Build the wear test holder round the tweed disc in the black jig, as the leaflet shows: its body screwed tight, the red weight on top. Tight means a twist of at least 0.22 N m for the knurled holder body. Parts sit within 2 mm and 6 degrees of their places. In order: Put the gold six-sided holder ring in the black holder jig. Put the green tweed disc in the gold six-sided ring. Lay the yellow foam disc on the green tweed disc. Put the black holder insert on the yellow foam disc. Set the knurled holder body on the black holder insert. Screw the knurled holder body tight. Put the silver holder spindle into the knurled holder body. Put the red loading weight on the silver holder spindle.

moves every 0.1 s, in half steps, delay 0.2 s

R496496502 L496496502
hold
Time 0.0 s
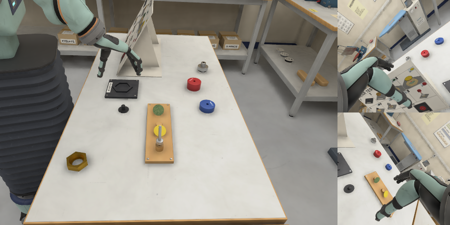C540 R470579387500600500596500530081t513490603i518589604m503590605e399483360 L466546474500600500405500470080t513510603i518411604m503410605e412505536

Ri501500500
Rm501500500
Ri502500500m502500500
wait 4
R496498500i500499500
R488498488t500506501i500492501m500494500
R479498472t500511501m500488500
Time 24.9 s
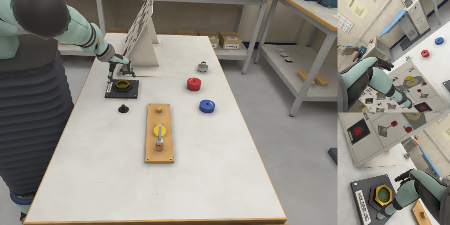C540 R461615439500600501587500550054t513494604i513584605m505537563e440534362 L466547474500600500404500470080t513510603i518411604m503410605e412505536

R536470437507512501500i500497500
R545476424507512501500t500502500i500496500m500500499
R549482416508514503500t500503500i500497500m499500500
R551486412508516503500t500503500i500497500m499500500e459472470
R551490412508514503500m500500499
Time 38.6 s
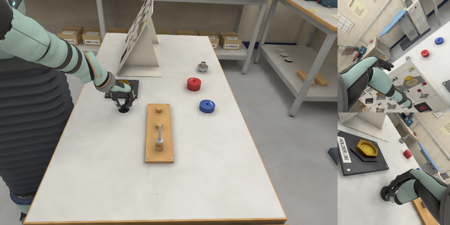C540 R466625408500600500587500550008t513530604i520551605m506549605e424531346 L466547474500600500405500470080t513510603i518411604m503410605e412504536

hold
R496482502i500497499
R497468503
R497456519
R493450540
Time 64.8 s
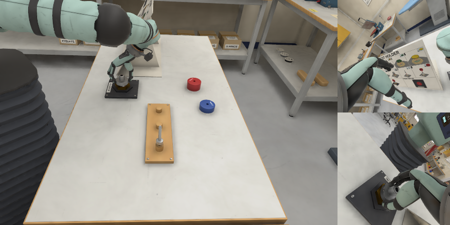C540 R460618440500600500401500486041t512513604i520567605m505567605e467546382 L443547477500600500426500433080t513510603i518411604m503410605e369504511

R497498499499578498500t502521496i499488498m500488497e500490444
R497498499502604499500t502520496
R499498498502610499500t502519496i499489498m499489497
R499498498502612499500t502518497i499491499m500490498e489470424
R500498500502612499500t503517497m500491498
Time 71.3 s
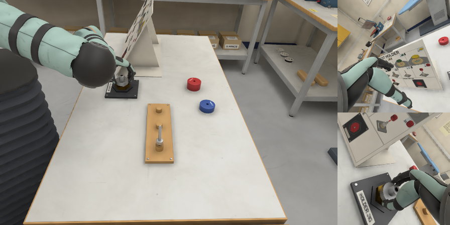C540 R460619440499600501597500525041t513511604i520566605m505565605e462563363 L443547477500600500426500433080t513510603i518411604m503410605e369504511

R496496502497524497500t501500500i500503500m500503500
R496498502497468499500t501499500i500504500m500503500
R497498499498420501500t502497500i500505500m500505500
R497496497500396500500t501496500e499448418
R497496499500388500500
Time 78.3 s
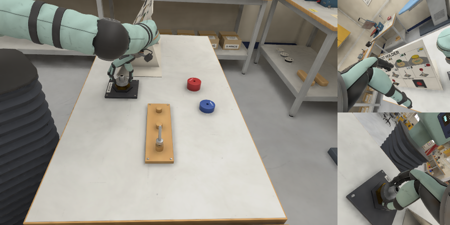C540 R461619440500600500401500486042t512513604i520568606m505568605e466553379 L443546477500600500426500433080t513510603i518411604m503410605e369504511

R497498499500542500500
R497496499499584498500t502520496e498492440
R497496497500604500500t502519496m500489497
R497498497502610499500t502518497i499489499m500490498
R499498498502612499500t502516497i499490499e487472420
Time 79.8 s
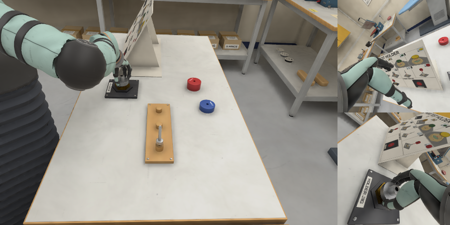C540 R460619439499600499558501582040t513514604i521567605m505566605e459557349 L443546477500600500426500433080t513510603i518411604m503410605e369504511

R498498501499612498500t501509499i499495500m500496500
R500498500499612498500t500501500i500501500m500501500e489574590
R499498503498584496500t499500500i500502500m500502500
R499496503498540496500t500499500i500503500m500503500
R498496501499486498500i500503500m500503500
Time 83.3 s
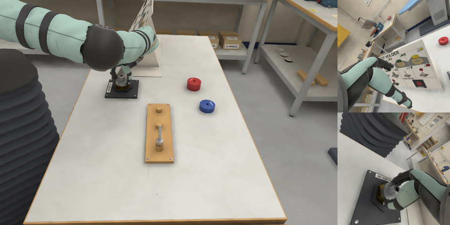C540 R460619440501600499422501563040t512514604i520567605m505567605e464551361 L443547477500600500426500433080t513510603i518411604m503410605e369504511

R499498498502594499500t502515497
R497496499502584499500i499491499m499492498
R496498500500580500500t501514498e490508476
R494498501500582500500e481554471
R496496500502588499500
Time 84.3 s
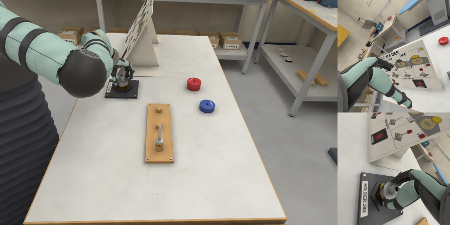C540 R460619439499600499573501568040t513513604i521567605m505566605e459559350 L443547477500600500426500433080t513510603i518411604m503410605e369504511

R498496501498604496500t499500500i500501500m500501500
R499496503498564496500t500499500i500502500m500502500
R499496503498514496500t501499500i500503500m500503500
R500496500497458499500t502499500i500503500m500503500
R497496499498412501500t502496500i500505500m500505500
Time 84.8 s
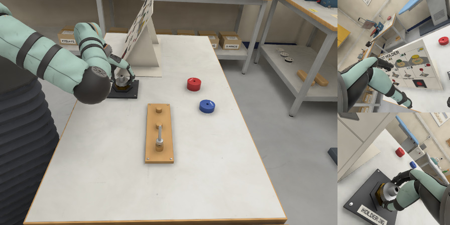C540 R460619440500600500600500495045t511510604i521568605m505567605e455578368 L443547477500600500426500433080t513510603i518411604m503410605e369504511

R497496499500392500500t501496500i500503500e517426419
R497496499502388499500
R496494502503388501500t500499500i499500500m501501500
R496494502501388502500
R498494501501396502500
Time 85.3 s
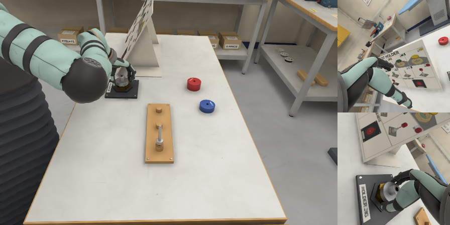C540 R460620439500600499570501571053t513506605i521572605m505572605e458565353 L443547477500600500426500433080t513510603i518411604m503410605e369504511

R497494499503406501500e517428508
R500494500503412501500
R503494501501416502500
R501494502501416502500
R496494502501406502500
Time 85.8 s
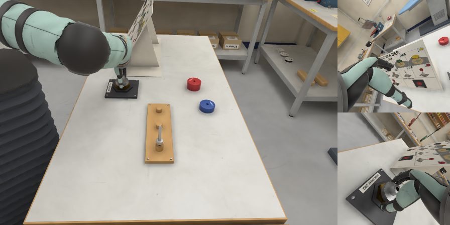C540 R461619439502600498486502599053t513506605i520572605m506572605e461546350 L443547477500600500426500433080t513510603i518411604m503410605e369504511

R494494502502394504500
R494494502500390504500
R496494502499388503500t500502500i500497500m500498500
R497496503500388500500t500505500i500495500m500495500
R497496503500394500500i500495500
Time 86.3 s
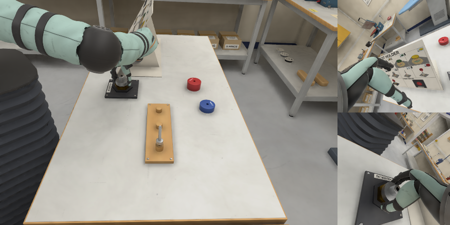C540 R461619439500600500407500537053t513506605i520572605m506572605e465553367 L443547477500600500426500433080t513510603i518411604m503410605e369504511

R496494502498432501500t500505500i500495500m500495500
R496494500497474499500t500504500i500501500m500501500
Rt500504500i500501500m500501500
Rt500506500i500497500m500497500
Rt501513498i500492499m500491498
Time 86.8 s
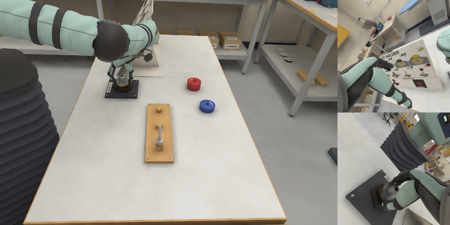C540 R460619440500600500401500486044t513511605i520569605m505568605e466554379 L443547477500600500426500433080t513510603i518411604m503410605e369504511

Rt502521495i499487498m500487497
R498498501500504500500
R497498499500542500500t502521495i499488498m500487497e501494471
R497496499500586500500
R499496498502606499500i499489499m499488498
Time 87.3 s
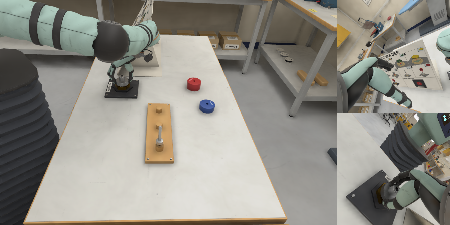C540 R460619440500600499400500499040t513514604i520567605m506567605e466554376 L443547477500600500426500433080t513510603i518411604m503410605e369504511

R499498498501610497500t502520496m499489498
R499498498499610498500t502518497i498490499m499490498
R499498498502610499500t502516497
R500498500502600499500t502515497i499490499
R499498498502588499500i499491499m500491498
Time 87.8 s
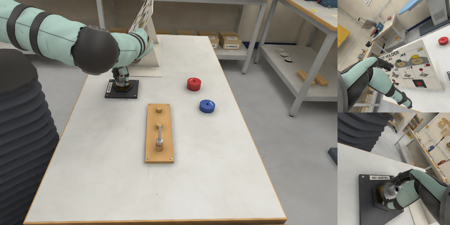C540 R460619440501600498439502579040t513514604i520567605m505567605e464550359 L443546477500600500426500433080t513510603i518411604m503410605e369504511

R497498499502584499500t500514497
R496498500500584500500e485534476
R496498500500586500500t500516497i498490499
R497498499501596497500t501518497m500491498e482574495
R498498501501606497500
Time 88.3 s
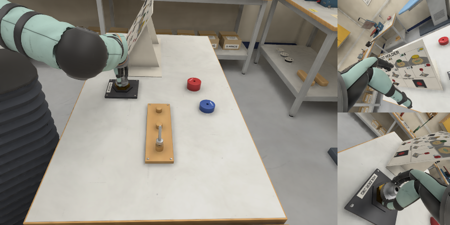C540 R460619440499600498518502598041t513513604i520567605m505566605e461548349 L443547477500600500426500433080t513510603i518411604m503410605e369504511

R500498500501610497500
R500498500498610496500t501516497i499491499m500492498
R498498501498612496500t500508499i500496499m500497499
R498498501499610498500t499500500i500501500m500501500e482576590
R498498501498576496500t499500500i500502500m500502500
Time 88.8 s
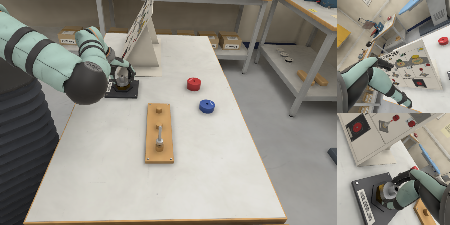C540 R460619440499600500596501527041t514512604i520566605m505565605e457573360 L443547477500600500426500433080t513510603i518411604m503410605e369504511

R498498501497530497500t500499500i500503500m500503500
R497498499497474499500t502499500i500503500m500503500
R498498501498424501500t502498500i500504500m500504500
R497496499500396500500t501496500m500504500
R497494499500388500500t500497500e515416419
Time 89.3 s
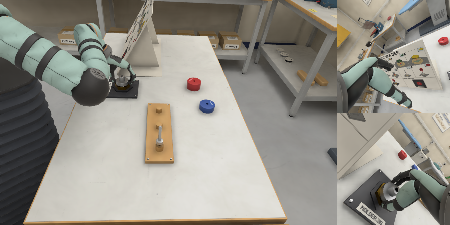C540 R460620440500600500599500511047t513509604i520569605m505568605e455578366 L443547477500600500426500433080t513510603i518411604m503410605e369504511

R497496499500386500500t499498500
R496496500501386502500
R496494502503394501500
R498494501503404501500e518424501
R500494500501410502500
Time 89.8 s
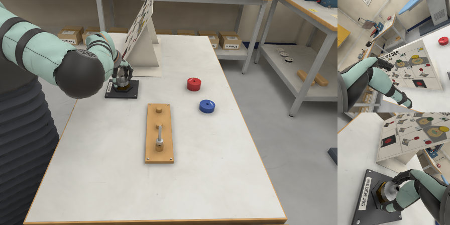C540 R460620439500600498541502591053t513506604i520571605m505572605e458558348 L443547477500600500426500433080t513510603i518411604m503410605e369504511

R503494501501414502500
R501494502501416502500
R499494503501408502500
R496494502502398504500
R494494502502390504500
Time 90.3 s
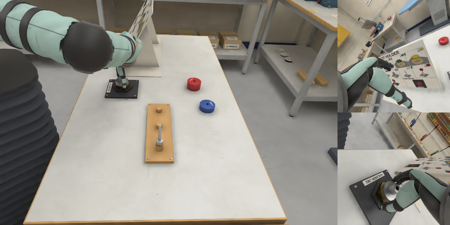C540 R461620439501600498460502592053t513506604i520572605m505572605e462546352 L443547477500600500426500433080t513510603i518411604m503410605e369504511

R494494502501388502500t500502500i500499500
R494494502500388500500t500506500i500495500m500495500
R496494502498390501500
R496496502498418501500t500505500i500495500
R496496502499462498500t500504500i500498500m500500501
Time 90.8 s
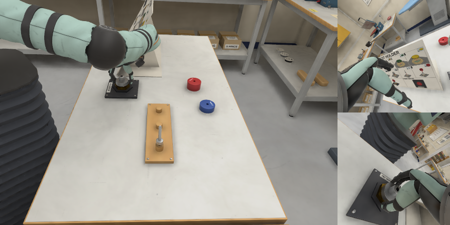C540 R461619439500600500400500502046t513510604i520568605m505569605e466555375 L443547477500600500426500433080t513510603i518411604m503410605e369504511

R497496499499490498500m500499500
Rt501511499i499494500m500495499
Rt501519497i499489499m500490498
R498496501t502521496i499488499m500490498
Rt502522495i499487498m500489498
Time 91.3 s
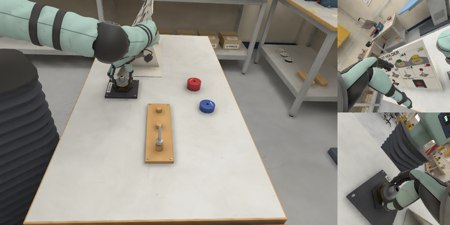C540 R460619440500600500401500486042t513513604i520568605m505568605e466555379 L443547477500600500426500433080t513510603i518411604m503410605e369504511

R497496499500530500500m500489498
R497496499500574500500t501521495e499492446
R497496499500600500500t502520496
R497496499502610499500t502519496i499488498m500490498
R497496499501612497500t502517497i499489499m500491498
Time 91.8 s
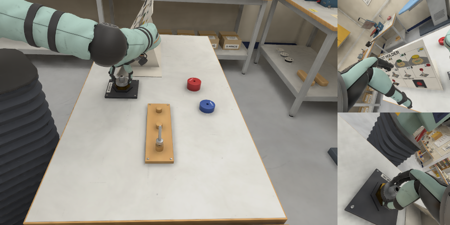C540 R460619440500600499405500532040t512514604i521567605m505567605e465553369 L443546477500600500426500433080t513510603i518411604m503410605e369504511

R500498500501610497500t502516497i498490499m500492498
R500498500502604499500t502514498i498491499
R499498498502592499500t502513498m500493499
R497498499502584499500t501513498
R496498500503582501500e487518475
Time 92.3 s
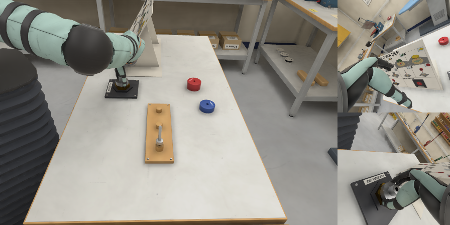C540 R460619440501600499467502594041t513514605i521567605m505567605e463548354 L443546477500600500426500433080t513510603i518411604m503410605e369504511

R496498500502586499500e480558474
R497498499499592498500
R498498501501602497500
R498498501501610497500t501515498
R500496500501612497500
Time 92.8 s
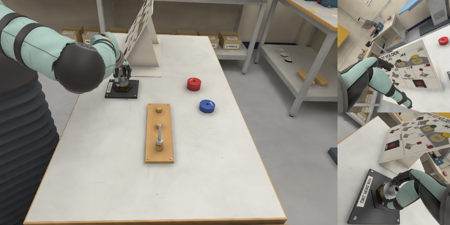C540 R460619440499600499556501583041t513513605i520567605m505566605e458558349 L443547477500600500426500433080t513510603i518411604m503410605e369504511

R500498500499610498500t500509499i499495500m500497500
R497498499497610499500t500501500i500499500m500501500
R498496501497590497500t500500499i500502500m500502500
R499496503498544496500t500499500i500502500m500503500
R496496502499490498500t501499500i500503500m500503500
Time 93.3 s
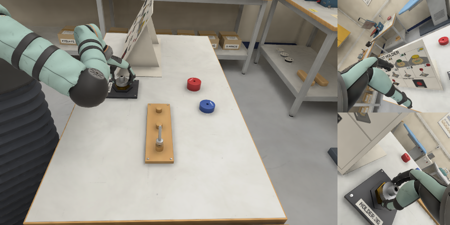C540 R460619439499600501600501505042t512511605i521566606m505566605e455576363 L443547477500600500426500433080t513510603i518411604m503410605e369504511

R497498499497438499500t502499500i500504500m500503500
R497498499499402498500t501496500i500504500m500504500
R497496499500390500500
R496494500500388500500e516410430
R496496502501386502500t499500500
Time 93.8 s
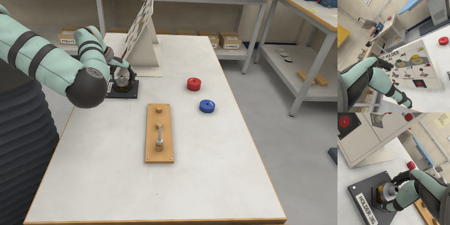C540 R461620439500600499585501553052t513506605i520571606m505571605e457569354 L443547477500600500426500433080t513510603i518411604m503410605e369504511

R496496502501390502500
R498494501502402504500
R498494501502410504500
R500494500503412501500
R502494499503412501500
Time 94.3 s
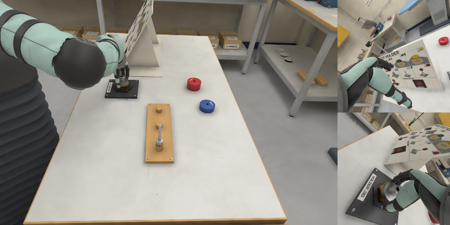C540 R460620439500600498512502599053t512506605i520572606m505572605e460552348 L443547477500600500426500433080t513510603i518411604m503410605e369504511

R501494502501408502500
R495494504501398502500
R494494502502390504500
R494494502499388503500e516520582
R494494502499388503500t500505500i500496500m500495500
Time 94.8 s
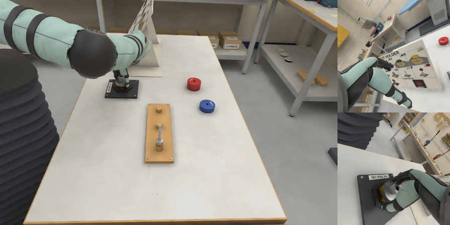C540 R461620439501600500423501564053t512506605i520572606m505572605e464553360 L443547477500600500426500433080t513510603i518411604m503410605e369504511

R495494504498388501500
R497494503500410500500i500496500m500495500
R496494502500454500500t500504500i500495500m500500499
Rt500504500i499500500m500501500
Rt500501500i499499500m500499500
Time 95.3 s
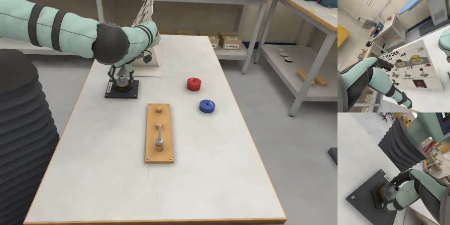C540 R461619440500600500401500487045t512511605i520569606m505568605e466555379 L443547477500600500426500433080t513510603i518411604m503410605e369504511

Rt501508499i499496499m500494499
R497498499t502516497i500491499m500490498
Rt502521495i500488498m500488497
Rt502526493i499486498m500486497
R497496499t502527493i499485498
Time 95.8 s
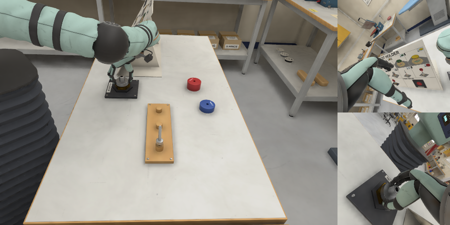C540 R461619440500600500401500486041t512514604i520567605m505567605e466555379 L443547477500600500426500433080t513510603i518411604m503410605e369504511

R497496499500516500500t502529492i498483497m500484496
R497496499499548498500t503529492
R497498499499574498500
R497498499500584500500e494492435
R497498499502580499500
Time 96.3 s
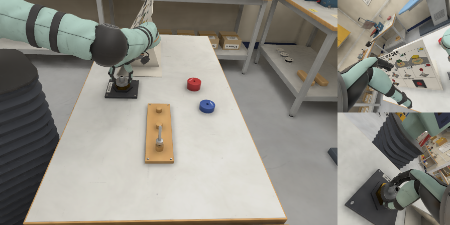C540 R460619440500600499402501518040t511514604i520566605m506566605e465555372 L443547477500600500426500433080t513510603i518411604m503410605e369504511

R499498498502568499500
R499498498500558500500
R500498500500556500500
R500498500502556499500
R497498499501556497500t505528492i498485497m499485496
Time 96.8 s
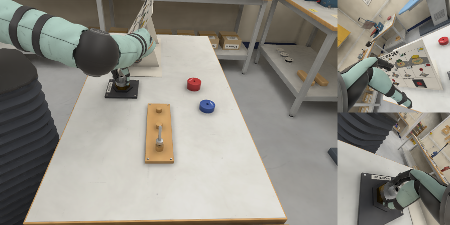C540 R460619440500600499432500573040t512514604i520566605m506566605e463552358 L443547477500600500426500433080t513510603i518411604m503410605e369504511

R497498499499554498500
R499498498500554500500
R499498498500556500500
R497498499500556500500
R497498499499554498500
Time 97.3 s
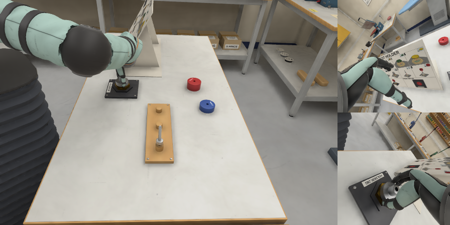C540 R461619440500600499472500596040t513514604i520567605m505566605e462548352 L443547477500600500426500433080t513510603i518411604m503410605e369504511

R497498499499554498500
R497498499500554500500
R498498501500554500500
R498498501500556500500
R498498501499556498500t503527492m499486496
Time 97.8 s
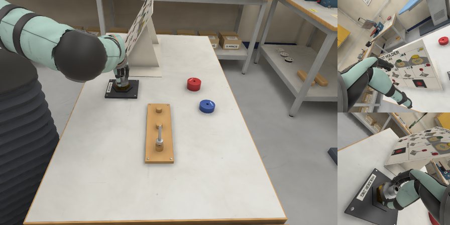C540 R460619440500600499528501596039t513514604i521566605m505566605e460550348 L443547477500600500426500433080t513510603i518411604m503410605e369504511

R500496500499556498500
R500496500500556500500t505527493i498486498m499487497
R498496501502550499500e501528523
R498496501499534498500t508526494i498488498m500488497
R498496501499524498500t509525494
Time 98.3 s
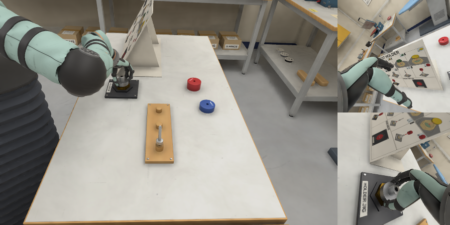C540 R460619440500600500571500571039t508514604i522565605m505565605e459559351 L443547477500600500426500433080t513510603i518411604m503410605e369504511

R500496500500520500500t511523495i497489498m500489497
R498496501500520500500i497490498
R498496501498520501500t512522495m499490497
R498498501498520501500t513522495
R496496502500520500500
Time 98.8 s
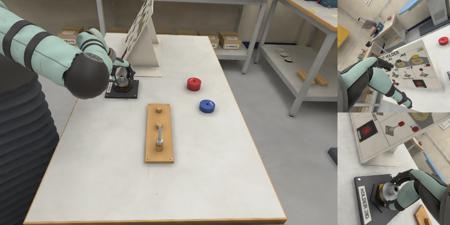C540 R461619439500600500583500556039t507513604i522565605m505565605e459563355 L443547477500600500426500433080t513510603i518411604m503410605e369504511

R496496502500520500500t514523495i496489498m500492498
R495498504500520500500t514524494i497488498
R494498507500520500500
R494498507500520500500
R494498507501526502500
